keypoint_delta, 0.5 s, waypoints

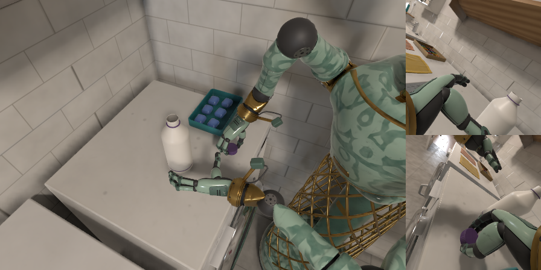R 68 611 482, 0 100 0, -89 0 -47, 31, tips 13 18 104, 18 61 105, 3 62 105. L -40 503 354, -44 14 89, 90 0 44, 81, tips 13 23 96, 18 -102 96, 3 -103 97. Camera 662, -3 75 66, 100 4 0

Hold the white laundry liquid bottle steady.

R415328490489500486512500512t501510498i500493499m500495499 L486513532t500500500i500499500m500500499
